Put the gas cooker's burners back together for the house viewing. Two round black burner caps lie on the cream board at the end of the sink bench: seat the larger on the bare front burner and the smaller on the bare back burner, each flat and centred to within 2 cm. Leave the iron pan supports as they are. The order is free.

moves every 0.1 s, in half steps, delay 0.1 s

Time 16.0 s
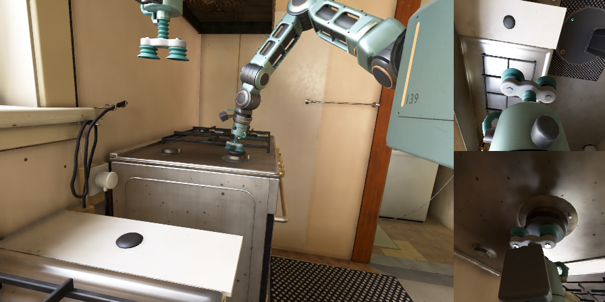C512 R508540460479596516577526442000e558424453 L476484340496600506595505470040e524401281

R502512500
R502512502
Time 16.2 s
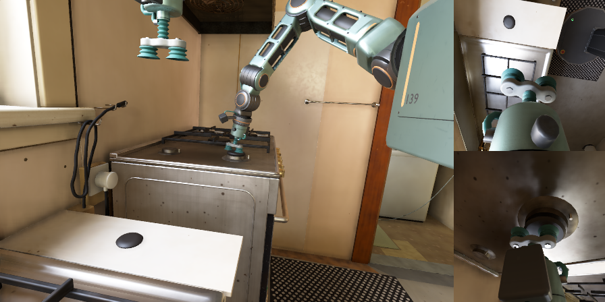C512 R508541460479596516577526442000e558425454 L476484340496600506595505470040e524401281

R500512500
R500500500
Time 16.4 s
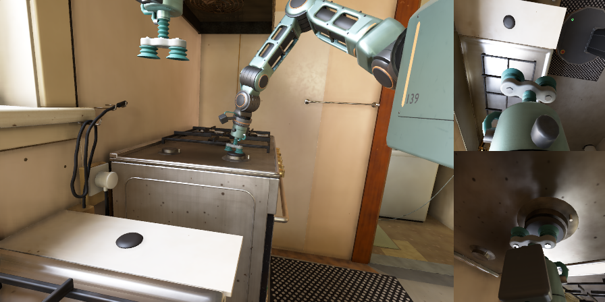C512 R508542460479597515577525442000e557425454 L476484339496600507595506470040e524401281

hold
hold
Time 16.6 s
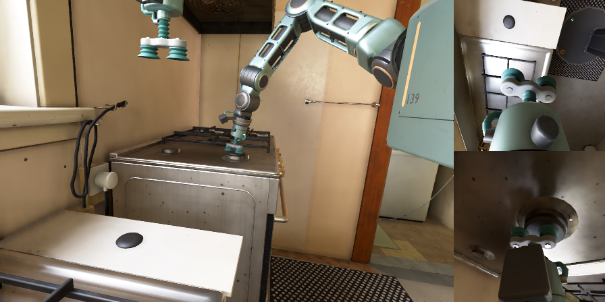C512 R507541460479596515577526442000e558425454 L476484340496600506595505470040e524401281

hold
R502500500
hold
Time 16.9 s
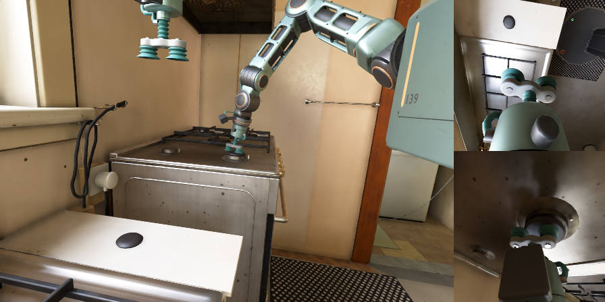C512 R507541460479596515577526442000e558425454 L476484340496600506595505470040e524401281

R500502500500500500530
hold
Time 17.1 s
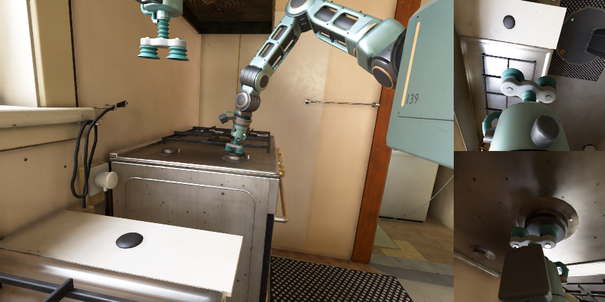C512 R508541460479597515577526442000e557425454 L476484340496600506595505470040e524401281

hold
hold
